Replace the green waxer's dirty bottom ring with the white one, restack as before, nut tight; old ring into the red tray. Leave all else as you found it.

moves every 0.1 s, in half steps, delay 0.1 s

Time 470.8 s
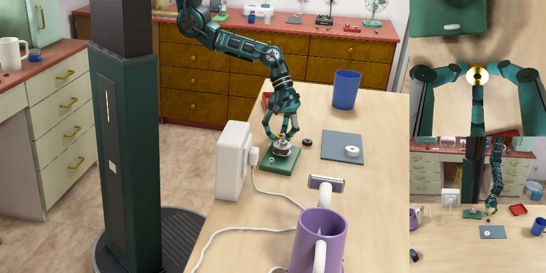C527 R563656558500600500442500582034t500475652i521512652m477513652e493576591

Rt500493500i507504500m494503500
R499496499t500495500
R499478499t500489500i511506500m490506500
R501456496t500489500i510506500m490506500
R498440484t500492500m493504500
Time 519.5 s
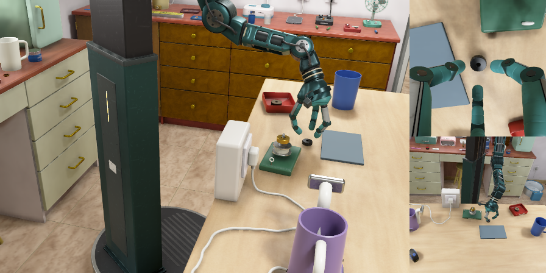C527 R582647549500600500443500582043t500470653i526515653m474515653e512571584

hold
R500520500
R500540500t500503500i497499500m503498500
R500544500t500505500i496497500m505497500
R500536500t500505500
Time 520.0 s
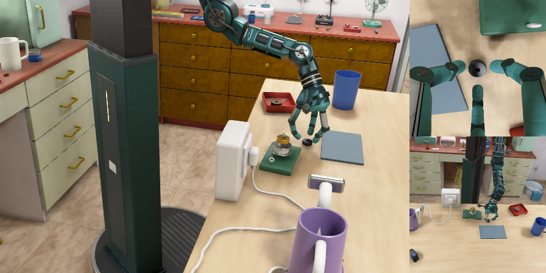C527 R582652549500600500443500582040t500472653i525514653m475514653e513570584

R500520500t500505500i495497500m505497500
R500508500t500505500i495497500m505497500
R500500500t500505500m505497500
Rt500505500i495497500m505497500
Rt500502499i497498499m503498499
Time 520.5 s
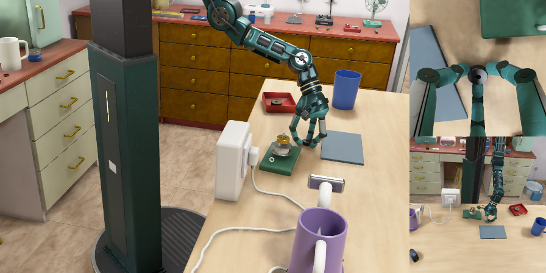C527 R582656549500600500443500582027t500478653i519511653m482511653e516569583

Rt500505497i493496496m507496496
R500496500t500507497i491495495m509495495
R500478500
R499458499
R488440489t500506497
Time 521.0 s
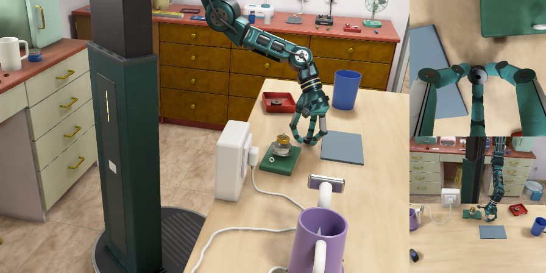C527 R582653549500600500443500582025t500479653i518510652m483510653e514569583

R476432476500498500500
R463434461500496500500
R451440447501494501500
R442448439501494501500
R439456436500494500500
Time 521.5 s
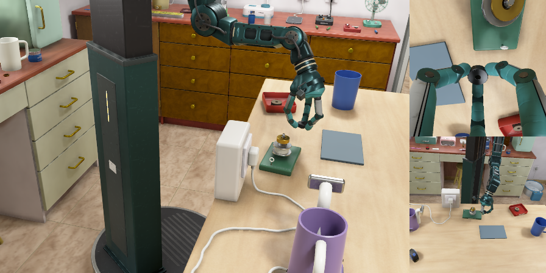C527 R573636540500600500440500580025t500479652i518510652m483510653e504573583

R437468436499494501500
R442478439499494501500
R455494454
R471508469500496500500
R487510485
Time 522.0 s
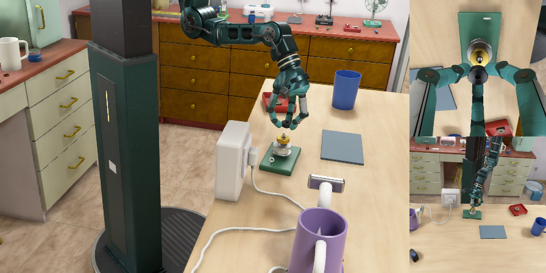C527 R558630525500600500437500578025t500479652i518510652m483510653e497575581

hold
hold
hold
hold
R499508501
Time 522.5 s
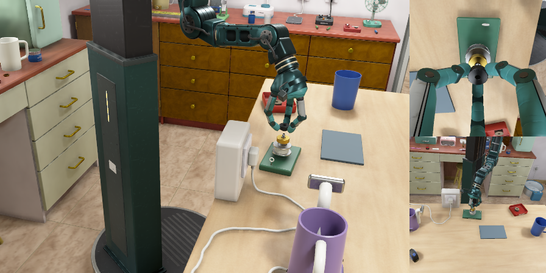C527 R558631524500600500436500577025t500479652i518510652m483510653e496575580

R500516503
R500520503
R500516500
R500510500
hold
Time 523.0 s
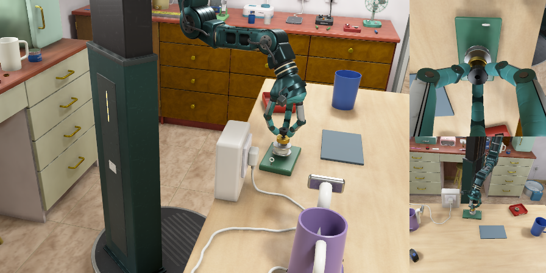C527 R558635524500600500436500577025t500479652i518510652m483510652e496575581

hold
R499502501500540500500t500507497i491495496m510494495
R499502501501582501500t500508497i490494495
R500502500501602501500m511494495
R500500500500608500500t500509497
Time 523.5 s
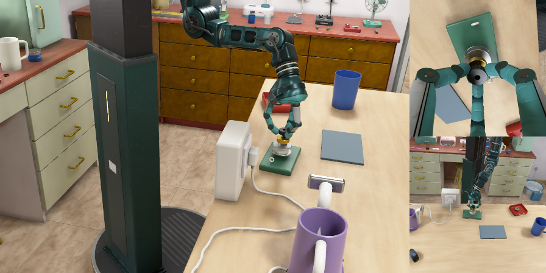C527 R558635524500600501469499595024t500479652i518510652m483510652e498574580

R500500500499610501500
R500502500499610501500
R500500500500610500500
R499500501500610500500
R500502500501608501500
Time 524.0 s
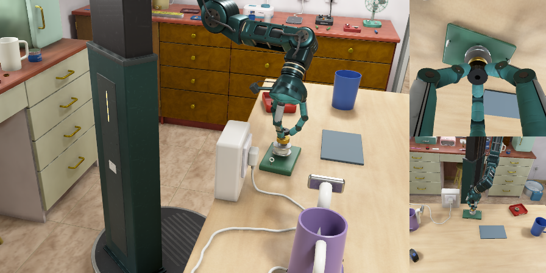C527 R558635524501600500563500577024t500479652i518510652m483510652e512568574

R500500500501610501500
R500500500503610500500
R500500500501608499500
R499500501501608501500
R499500501501610501500
